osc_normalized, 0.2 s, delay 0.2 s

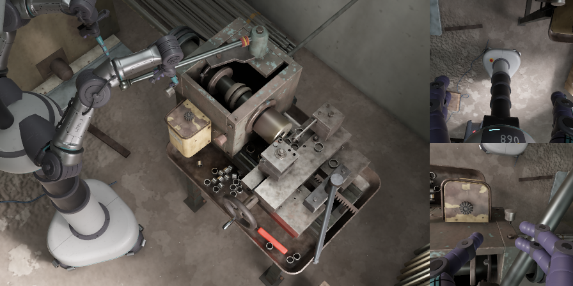R 402 -188 428, -3 18 -98, -17 97 18, 29, tips 0 -22 96, 8 21 97, -8 17 96. L 321 23 475, 0 0 -100, 0 -100 0, 83, tips 0 50 96, 8 -49 97, -8 -49 97. Camera -55 -855 1629, 31 31 -90, 72 -69 1

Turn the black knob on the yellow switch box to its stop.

[0.079, -0.086, -0.254, -0.068, -0.016, 0.078, -0.11, 0.000, 0.000, 0.000, 0.000, 0.000, 0.000, 0.000, 0.000, 0.000, 0.000, 0.001, 0.000, 0.000, 0.000, 0.000, -1.00, 0.000, 0.000, 0.000, 0.000, 0.000, 0.000, 0.000, 0.000, 0.000]
